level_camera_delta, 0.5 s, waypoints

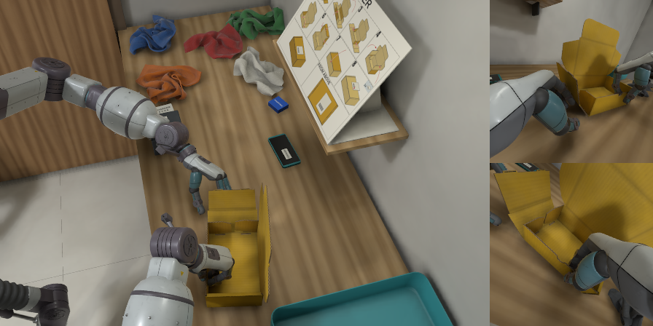R -101 1195 573, -20 98 -5, 95 21 25, 0, tips 26 48 153, 29 66 153, 6 61 152. L -107 1202 797, 5 68 -73, -97 19 12, 34, tips 21 -31 153, 30 -85 155, 6 -86 154. Base. Camera 1239, 0 78 63, 100 0 0

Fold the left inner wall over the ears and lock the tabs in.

R500512497499500501500t500533485i500483493m500494497 L521488493510532473499t500500500i500499500m500500500 B500500500
